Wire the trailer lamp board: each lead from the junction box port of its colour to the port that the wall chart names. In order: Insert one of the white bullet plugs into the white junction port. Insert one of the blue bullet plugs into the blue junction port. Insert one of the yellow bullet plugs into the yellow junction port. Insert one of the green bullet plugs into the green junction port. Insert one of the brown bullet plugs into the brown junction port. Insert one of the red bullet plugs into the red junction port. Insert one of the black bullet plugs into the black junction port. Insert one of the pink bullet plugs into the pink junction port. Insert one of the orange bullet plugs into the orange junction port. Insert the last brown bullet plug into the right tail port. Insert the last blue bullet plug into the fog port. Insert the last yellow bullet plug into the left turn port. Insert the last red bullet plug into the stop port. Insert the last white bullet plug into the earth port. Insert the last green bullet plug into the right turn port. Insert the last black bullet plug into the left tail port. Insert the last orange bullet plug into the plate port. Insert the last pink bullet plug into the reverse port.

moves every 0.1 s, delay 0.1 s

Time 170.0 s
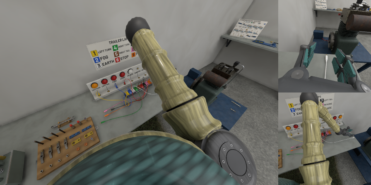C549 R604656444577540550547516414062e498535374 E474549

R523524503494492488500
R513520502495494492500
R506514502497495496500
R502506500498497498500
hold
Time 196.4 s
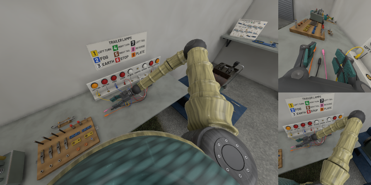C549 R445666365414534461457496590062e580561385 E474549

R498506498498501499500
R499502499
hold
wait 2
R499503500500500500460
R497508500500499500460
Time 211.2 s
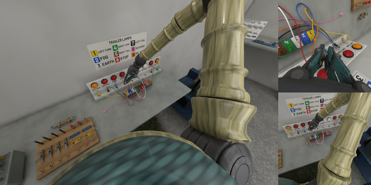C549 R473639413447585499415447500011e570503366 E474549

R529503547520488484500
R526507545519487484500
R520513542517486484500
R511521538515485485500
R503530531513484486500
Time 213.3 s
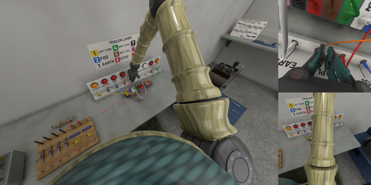C549 R481665444482594528417501444011e524510371 E474549

R509502510
R507500509
R503500505
hold
R500501500
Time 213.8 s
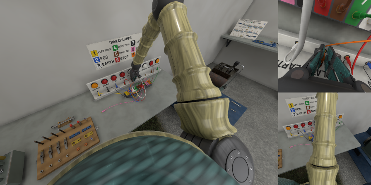C549 R484666447482594528417500444011e527512373 E474549

R500504500
R500507499
R500508499
R501509499
R501512499
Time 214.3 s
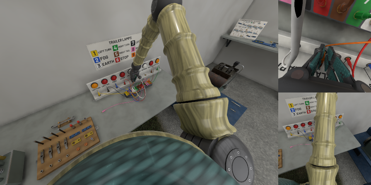C549 R484668447482594528417501444011e526514374 E474549

R500513499
R500514499
R500514499
hold
hold
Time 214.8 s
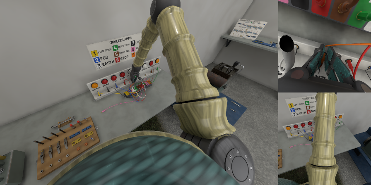C549 R484670447481594530417501444011e525516375 E474549

hold
hold
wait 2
R500505499
R500501499497500499511
R500500499
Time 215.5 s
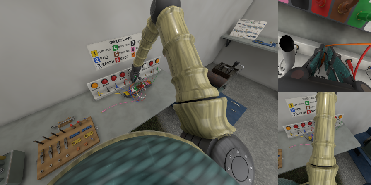C549 R484670447481594529417501444011e525516375 E474549

hold
hold
R501499500
R502496499
R502490497
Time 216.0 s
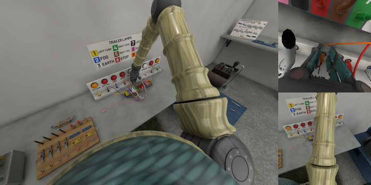C549 R484670447482595527417500444022e526516375 E474549

R504479493500501500500
R505469489499503501500
R505458485497506504500
R504453481495510506500
R500453478492513508500
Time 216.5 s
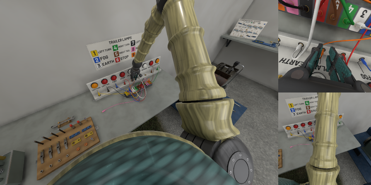C549 R486660443481595527415498447022e531504369 E474549

R493457475489515510500
R483468471486515511500
R475481468484514512500e529496498
R466493465482513512500e525507506
R461500463480512511500e519515512
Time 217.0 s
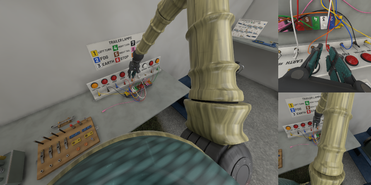C549 R480638427468594513407472476022e547492361 E474549

R460504462479511511500e516521516
R461505462478510511540
R463508461476509510500
R466511460475509508500
R468513458475509507500
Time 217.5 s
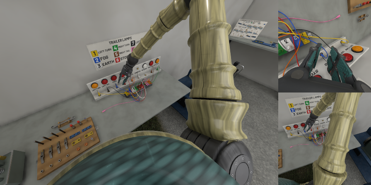C549 R459640407450586486413451510041e554503369 E474549

R469515456474509506500
R470517456473508505500
R471518456473507503500
R470518456473506502500
R470519456473506501500
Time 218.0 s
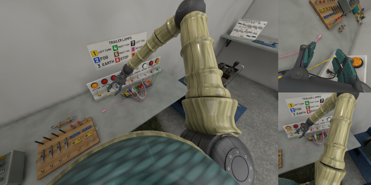C549 R442649384439567457422458546062e552522379 E474549

R472523460473507500500
R475526466474507499500
R481528475476507499500
R487528483480507498500
R492522490486505498500
